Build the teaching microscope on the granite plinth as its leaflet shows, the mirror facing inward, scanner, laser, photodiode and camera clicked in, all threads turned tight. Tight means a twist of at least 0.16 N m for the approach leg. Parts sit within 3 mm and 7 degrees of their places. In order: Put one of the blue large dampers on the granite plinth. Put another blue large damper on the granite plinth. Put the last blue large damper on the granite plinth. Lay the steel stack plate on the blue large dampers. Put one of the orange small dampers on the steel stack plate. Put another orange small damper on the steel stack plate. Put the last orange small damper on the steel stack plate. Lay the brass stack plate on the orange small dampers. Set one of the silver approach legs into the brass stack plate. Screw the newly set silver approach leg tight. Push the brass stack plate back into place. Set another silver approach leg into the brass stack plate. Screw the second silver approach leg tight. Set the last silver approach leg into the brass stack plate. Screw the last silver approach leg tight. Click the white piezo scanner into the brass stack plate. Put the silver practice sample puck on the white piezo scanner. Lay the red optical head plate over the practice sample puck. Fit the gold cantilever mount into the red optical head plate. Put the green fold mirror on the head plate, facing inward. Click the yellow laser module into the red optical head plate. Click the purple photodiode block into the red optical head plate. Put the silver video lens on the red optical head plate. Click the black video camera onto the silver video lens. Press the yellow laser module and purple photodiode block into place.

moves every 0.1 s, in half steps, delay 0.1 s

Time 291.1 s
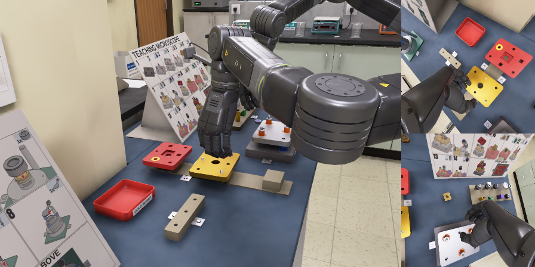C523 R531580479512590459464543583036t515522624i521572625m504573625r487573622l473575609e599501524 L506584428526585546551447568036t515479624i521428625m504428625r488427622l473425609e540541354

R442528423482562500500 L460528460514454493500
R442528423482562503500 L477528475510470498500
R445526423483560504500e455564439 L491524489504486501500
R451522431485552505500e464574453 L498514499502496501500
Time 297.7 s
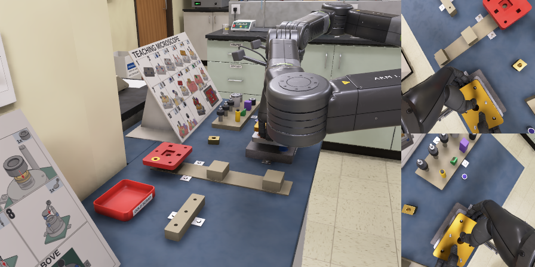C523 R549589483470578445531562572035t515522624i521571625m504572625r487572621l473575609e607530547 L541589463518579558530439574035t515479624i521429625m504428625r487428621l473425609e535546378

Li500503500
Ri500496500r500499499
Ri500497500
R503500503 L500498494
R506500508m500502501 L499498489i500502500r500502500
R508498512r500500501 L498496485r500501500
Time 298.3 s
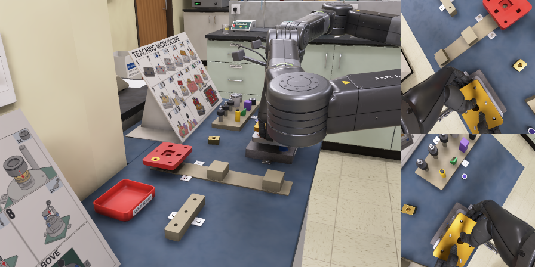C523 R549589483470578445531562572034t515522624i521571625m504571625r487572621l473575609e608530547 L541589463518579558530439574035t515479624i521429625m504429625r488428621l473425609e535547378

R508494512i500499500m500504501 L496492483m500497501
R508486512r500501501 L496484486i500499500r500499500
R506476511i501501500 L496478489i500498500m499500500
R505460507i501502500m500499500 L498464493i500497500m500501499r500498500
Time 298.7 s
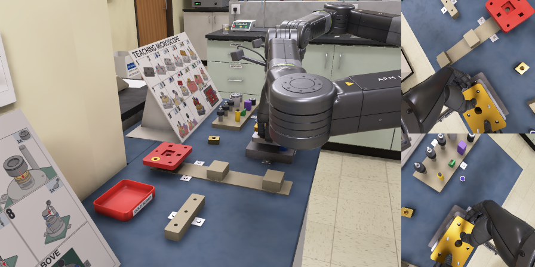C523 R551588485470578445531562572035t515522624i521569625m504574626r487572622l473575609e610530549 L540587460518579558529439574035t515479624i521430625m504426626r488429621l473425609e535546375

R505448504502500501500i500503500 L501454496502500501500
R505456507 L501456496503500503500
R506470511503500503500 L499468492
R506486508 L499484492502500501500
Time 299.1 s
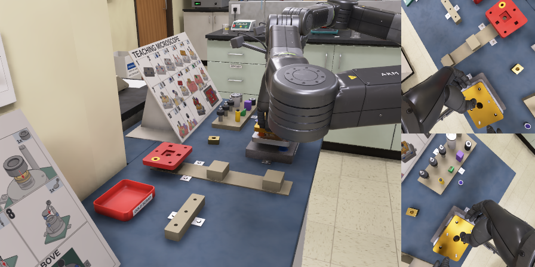C523 R551579487470579446531562572036t515522624i521572625m504573626r487572622l473575609e612526550 L539579459517579559530439573036t515479624i521428625m504428625r487427621l473425609e535542374

hold
R503498500
hold
hold
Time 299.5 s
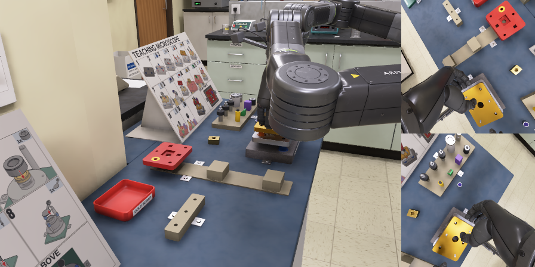C523 R552578488469579447530561573036t515522624i521572625m504573626r487572622l473575609e613525551 L539578458517579560530438573036t515479624i521428625m504428625r487427621l473425609e535542373

Rt500497501i500504501m500501500
Rt500487502i501514502m500509501r500490495l501495499
Rt500476501i502524501m501521501r501476480l504477491
Rt500471498i502525499m502529500r502470460l507465472
Rt500477497i502520497m502525499r502480455l505470457
Rr502491468l502487461
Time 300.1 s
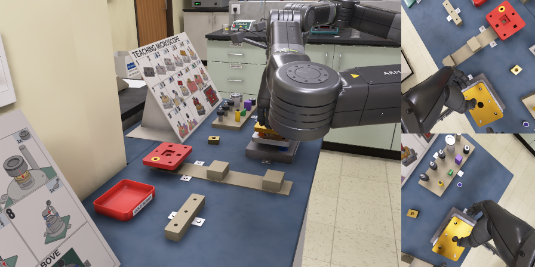C523 R552578488469579447530561573078t515500626i522595627m505592627r488549602l476552600e613525551 L539578458517579560530438573036t515479624i521428625m504428625r487427621l473425609e535542373

Rt500495499m501506499r501498487l500499477
Rr500499496
R500498500500498500500t500502501i500495501m500498500r500500495 L501496498499502502500e500490497
R488498508504482498500t500508501i500488501m500492499l500500499 L496492486496516502500e502470486
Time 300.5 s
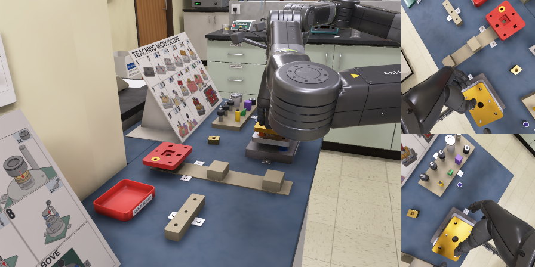C523 R552578488469579447530561573096t515487623i524605624m506606626r490540571l479539561e613525551 L539578458517579560530438573036t515479624i521428625m504428625r487427621l473425609e535542373

R474500517511460496500t500513502i500485501m500488500 L488486471492534503500e503464476
R463502524514446496500t500512501i500488500m500489500 L482482460486550507500e504468471
R459504525517440496500t500512500i500488500m500488500 L481482454485560508500e507462471
R459502525517438499500t500510500i500488500m500488500 L481478454485562511500e509460465
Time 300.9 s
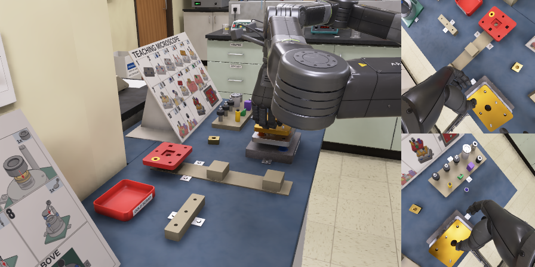C523 R547578492485583446512556582079t515499625i523590625m506595625r490540566l478539560e610525549 L537576452527582550548444567036t515479624i521428625m504428625r487427621l473425609e536535369

R462502525518438500500t500510500i500488500m500488500 L483480453488564514500e510472464
R463502524519436503500t500511500i500495500m500488500 L484480451490564515500e510486464
R463502524519436506500t500510500i500495500m500493500 L485480453490564515500
R463502524518438507500t500508500m500495500e489498491 L486478456491564516500
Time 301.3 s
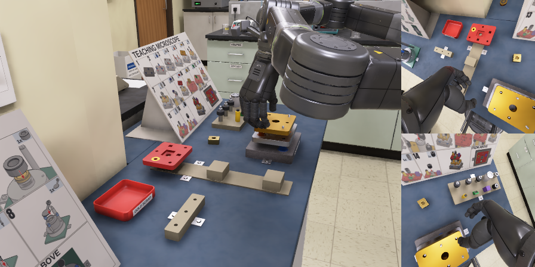C523 R540579498508589455473545585053t515511625i523577625m506581625r490540566l478539560e606525545 L533572442537589527579455542036t515479624i521428625m504428625r487427621l473425609e538529361

R463502524516438509500t500503500m500496500e494498495 L486478456493564518500
R466504524515438510500m500498500e500502500 L488482453495562517500
R467502522514438512500t501510498i500494499m500494499r500500498l500500498e506504505 L488480453498562517500
R468502525512438513500t500501500i501500500m500499500r500501500l501500500 L488480453501564517500
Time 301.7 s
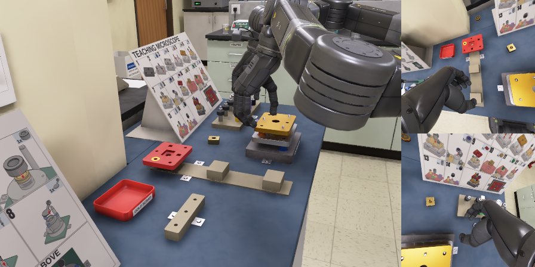C523 R532581503520594473435533568042t515518625i523575625m506575625r490540566l478539560e605525544 L530568431533594505594467503036t515479624i521428625m504428625r487427621l473425609e541529351

R468506525511436515500i500501500r500500501 L488482450503564518500
R468504525510438516500r500500501l500500501 L487480451505562518500
R469504526508438518500t500498500m500501500 L488480450505562518500
R469504526505436518500 L488482450507564517500
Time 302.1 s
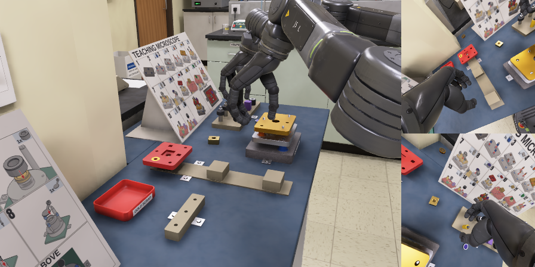C523 R524582509519598491408521533039t515520625i524574625m506574625r490540566l479539560e606528546 L526565420520598494589480459036t515479624i521428625m504428625r487427621l473425609e549531336

R471506527503436518500e515526516 L489482448509564514500
R469508529501438520500e511528512 L487480448512564513500
R469510529500440518500 L487480451512560513500
R476514521498452514500 L490484460511550509500
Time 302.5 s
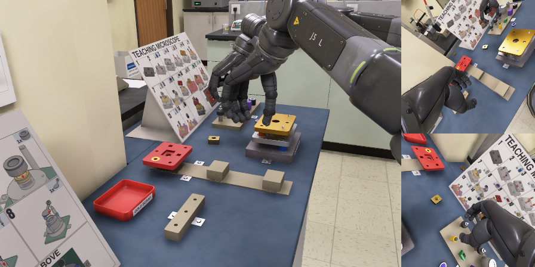C523 R516584515508600500401508488040t515519624i523574625m506574625r490540566l478539560e609533549 L523561409506600495562492422036t515479624i521428625m504428625r487427621l473425609e561535322

R487518515498468511500 L492488469509536505500
R495512509499482507500 L495492482505520504500
hold
hold
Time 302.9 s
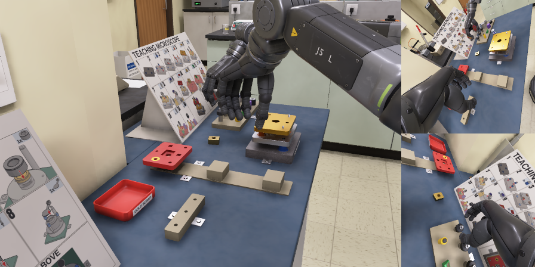C523 R512587518500600500407500463040t515519624i523574625m506574625r490540566l478539560e609540549 L520559402500600501539501408036t515479624i521428625m504428625r487427621l473425609e566536317

R503498500
hold
hold
R503512500
R503526500
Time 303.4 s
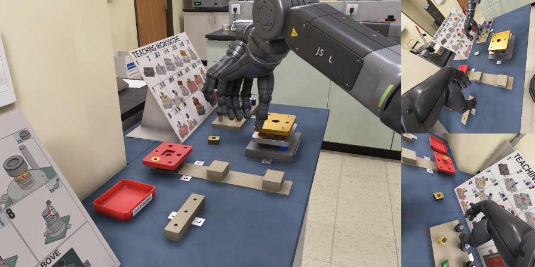C523 R512587518500600500407500462040t515519624i523574625m506574625r490540566l478539560e609540549 L520559402500600500538500408036t515479624i521428625m504428625r487427621l473425609e566536317

R502536501
R502534501
R503528500
R503518500
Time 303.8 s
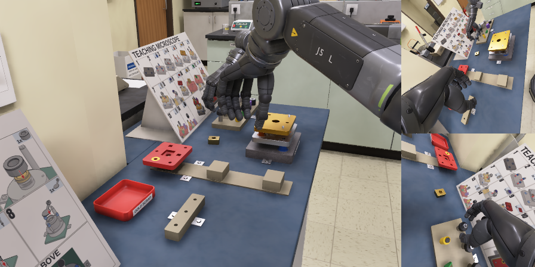C523 R512594518500600500407500462040t515519624i523574625m506574625r490540566l478539560e609543549 L520559402500600500538500408036t515479624i521428625m504428625r487427621l473425609e566536317

R503510500
hold
hold
R503498503t500503500i500498500m500497500
R503500503t500505500i500495500m500495500
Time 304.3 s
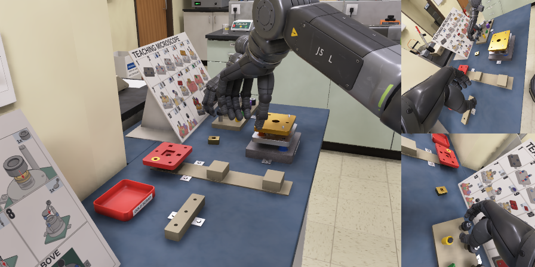C523 R512597518500600500407500462040t515519624i523574625m506574625r490540566l478539560e609545549 L520559402500600500538500408036t515479624i521428625m504428625r487427621l473425609e566536317

Rt500505500
R502498501t500505500i500495500m500495500
Rt500504500i500495500m500495500
Rt500504500i500495500m500495500
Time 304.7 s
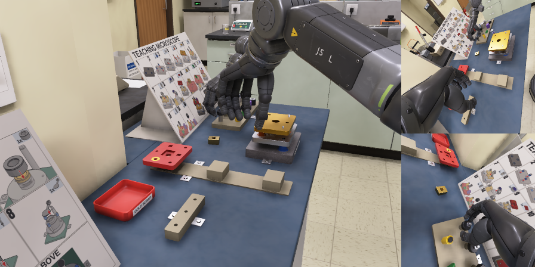C523 R512597518500600500407500462030t515524624i523569625m506569625r490540566l478539560e609545549 L520559402500600500538500408036t515479624i521428625m504428625r487427621l473425609e566536317

Rt500504500i500495500m500495500
Rt500504500i500495500m500495500
Rt499500500i500495500m500495500
R502496501t500502500i500499500m500499500
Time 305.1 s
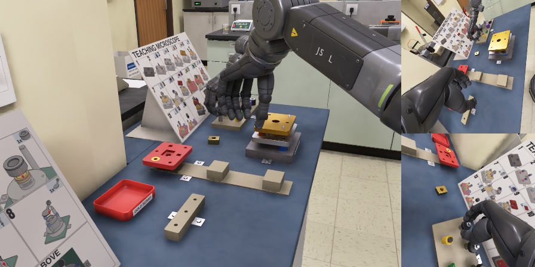C523 R512597518500600500407500462021t515528625i524564625m506563626r490540566l478539560e609545549 L520559402500600500538500408036t515479624i521428625m504428625r487427621l473425609e566536317

R502486501t500507498i500499499m500498499r500500499l501500499
R503470500t501513497i499498499m500497498r500500497l501500497e497480500
R509450492500492500500t501513496i499496498m500495497
R517438480500482500500t501512497i499494498m500494497r500500497
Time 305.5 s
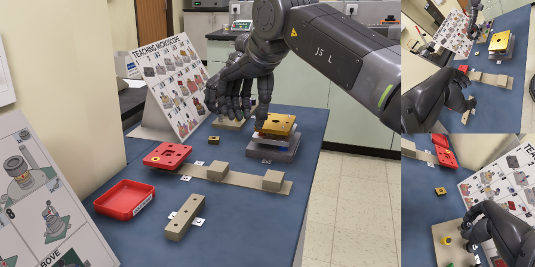C523 R512594518500600500407500462020t515529624i524564625m506563626r490540565l479539559e609543549 L520559402500600500538500408036t515479624i521428625m504428625r487427621l473425609e566536317

R528436458500466500500i499493498r500500497l501500497
R541440438498450499500
R550452424498440499500r500500497
R553464418500438500500r500500497l500500498e491494492
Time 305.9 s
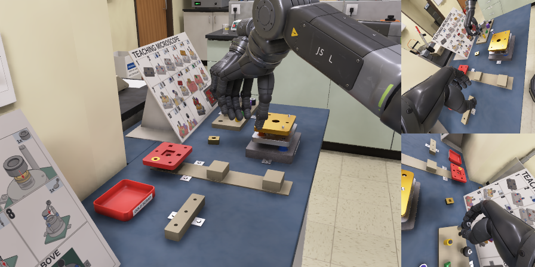C523 R517582510500600500419500441019t515529624i524563625m507563625r490540561l479539555e609539549 L520559402500600500538500408036t515479624i521428625m504428625r487427621l473425609e566536317

R555472415500436500500e486494488
R557472414498436499500
R557474414498436499500r500501498l500501498
R557476414498434499500
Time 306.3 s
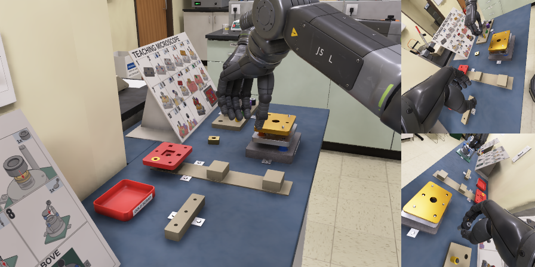C523 R528575492500600500454500411019t515529624i523563625m507563625r491540559l479539553e606538547 L520559402500600500538500408036t515479624i521428625m504428625r487427621l473425609e567536317

R557476414498434499500
R557476414498436499500r499501499l500501499e460492460
R555482415500438500500 L504496501
R551488423500442500500
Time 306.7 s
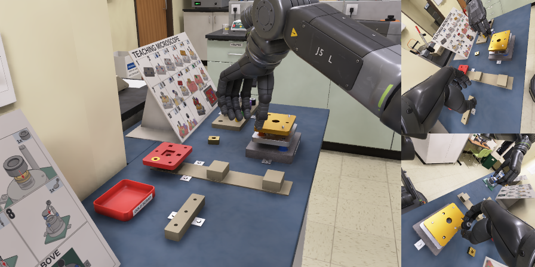C523 R540571474500600500500500400019t515529624i523563625m507563625r491541557l479540551e599538540 L520559402500600500538500408036t515479624i521428625m504428625r487427621l473425609e566536317

R543500439498452499500r500502499l500501500
R530512460498468499500
R518520479500482500500
R509518492500492500500
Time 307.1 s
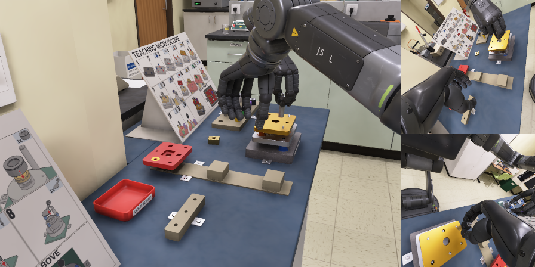C523 R549571460500600500534500406019t515529624i523563625m507563625r490542556l478542551e593539532 L520559402500600500538500408036t515479624i521428625m504428625r487427621l473425609e566536317

R504510498
hold
hold
hold
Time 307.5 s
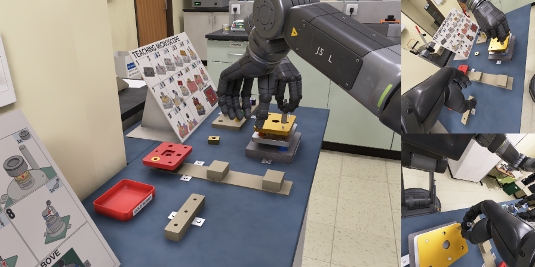C523 R550574459500600500538500407019t515529624i523563625m507563625r490543556l478542551e592541531 L520559402500600500538500408036t515479624i521428625m504428625r487427621l473425609e566536317

R502504501500500500500
R499510502
R502510501
R502506501
R502504501
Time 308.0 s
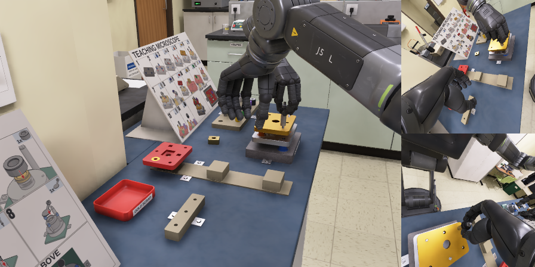C523 R549575459500600500538500407019t515529624i523563625m507563625r490543556l478542551e592542531 L520559402500600500538500408036t515479624i521428625m504428625r487427621l473425609e566536317

R502502501
R504500501
Re500492500
hold
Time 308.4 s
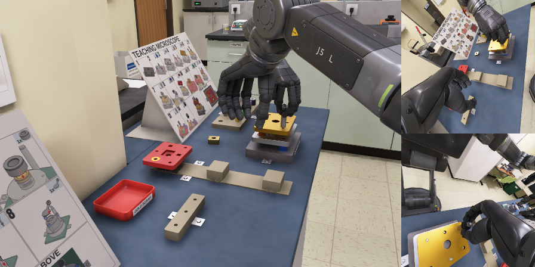C523 R549576459500600500538500407019t515529624i523563625m507563625r490543556l478542551e592542531 L520559402500600500538500408036t515479624i521428625m504428625r487427621l473425609e566536317

hold
hold
hold
R502498501500544500500t502514496m499493498
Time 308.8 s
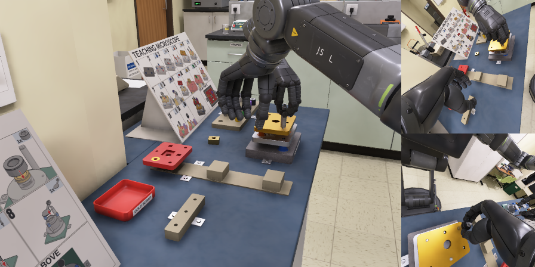C523 R549576459500600500538500407019t515529624i523563625m507563625r490543556l478542551e592541531 L520559402500600500538500408036t515479624i521428625m504428625r487427621l473425609e566536317

R502498501500588500500i499493498
R503498503500606500500t502515496e554474563
R503498503499604502500e549448551
R503498503499598502500
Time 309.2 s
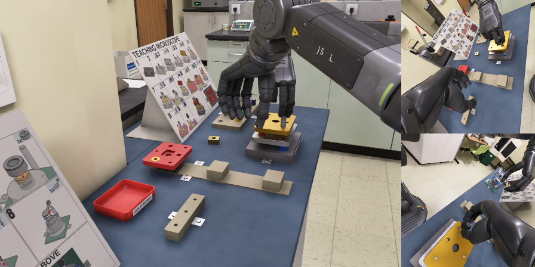C523 R549576459501600501479501402018t515530624i524563625m506562625r490543556l478542551e600539540 L520559402500600500538500408036t515479624i521428625m504428625r487427621l473425609e566536317

R503498503499590502500t501514496
R502498501500586500500
R504498501500586500500e494480492
R504498501500586500500
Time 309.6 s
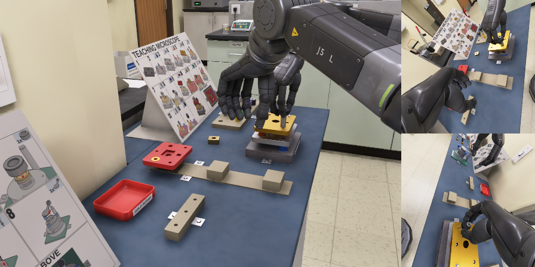C523 R549576459501600500423500436018t515530624i524563625m506562625r490543556l478542551e605528545 L520559402500600500538500408036t515479624i521428625m504428625r487427621l473425609e566536317

R502498501500594500500
R502498501500604500500
R504498501500610500500
R504498501500610500500e442472412
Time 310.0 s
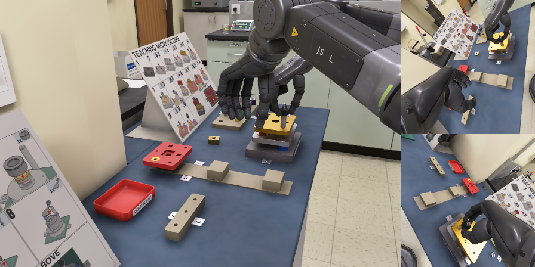C523 R549576459500600499400500502018t515530624i524563625m506562625r490543556l478542551e599525538 L520559402500600500538500408036t515479624i521428625m504428625r487427621l473425609e566536317

R503498500501608498500e447466406
R504498501501610498500e460438394
R504498501501610498500e476422391
R504498501502610501500
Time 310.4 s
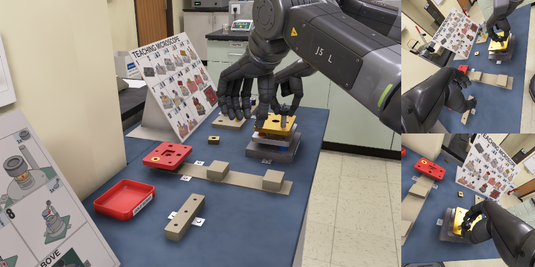C523 R550576459500600499432500573018t515530624i524563625m506562625r490543556l478542551e589516519 L520559402500600500538500408036t515479624i521428625m504428625r487427621l473425609e566536317

R504496501500610500500
R503498500498606499500
R503498500500586500500
R503496500501562498500e494500468
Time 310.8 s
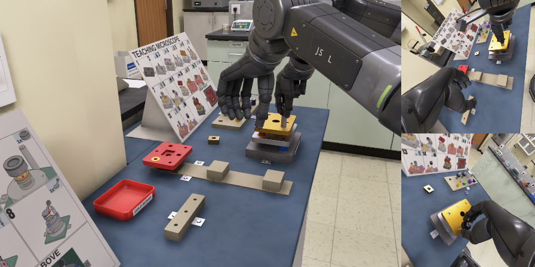C523 R550576459500600500504500600018t515530624i524563625m506562625r490543556l478542551e584514503 L520559402500600500538500408036t515479624i521428625m504428625r487427621l473425609e566536318

R503498500500548500500
R504498498500544500500e511450460
R506498500500540500500e524416439
R503496500499526502500e521438452
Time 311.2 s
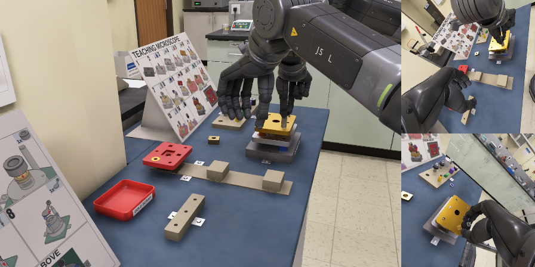C523 R550576459500600501539499592018t515530624i524563625m506562625r490543556l478542551e584511496 L520559402500600500538500408036t515479624i521428625m504428625r487427621l473425609e566536317

hold
hold
hold
R503498500500498500500t501510497i499494498m500494497
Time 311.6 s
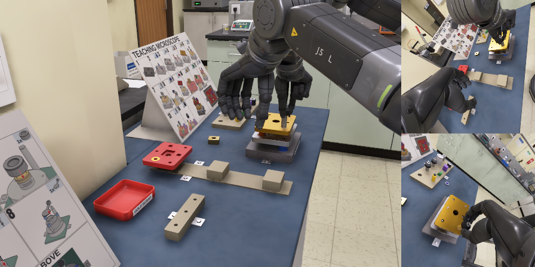C523 R550576459500600500547500588018t515530624i524563625m506562626r490543556l478542551e586503490 L520559402500600500538500408036t515479624i521428625m504428625r487427621l473425609e566536318

R503498500500496500500t500504499i500498499m500498499e496508502 L503498500
Rt500499500i500501500m500501500e497506503
R503498503500490500500t500499500i500501500m500501500e498506506
R503498503500454500500t500498500i500502500m500502500e493522529
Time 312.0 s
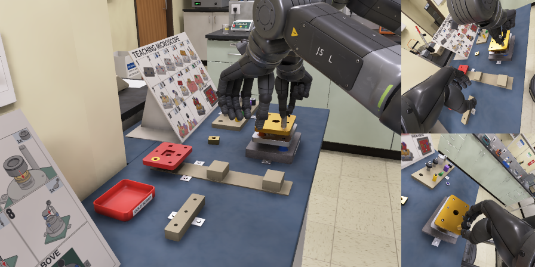C523 R550576459500600500545500590021t515529624i524565625m506564626r490543556l478542551e586504491 L520559402500600500538500408036t515479624i521428625m504428625r487427621l473425609e566536317

R503498503500416500500t500498500i500502500m500503500e490544560
R502498504499396502500t500496500i500504500m500506500r500499501l500499501e492554576
R502498504499394502500r500497503l500500503
R500498503499394502500t500498500r500498506l501498505
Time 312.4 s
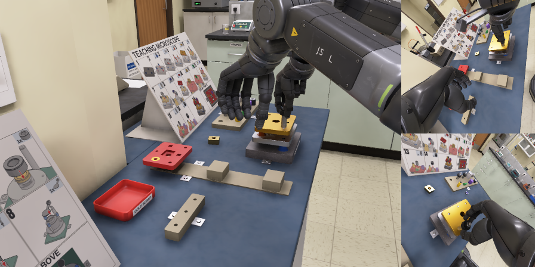C523 R550576459500600500485501599027t515526624i524568625m506568626r490542556l478541551e585511502 L520559402500600500538500408036t515479624i521428625m504428625r487427621l473425609e566536317

R500496500500392503500m501500500r500499504l500499503e531476562
R503498500502392501500r500500503l501498505e534494577
R504498501500394500500r500500502
R502498501498394499500l501499503
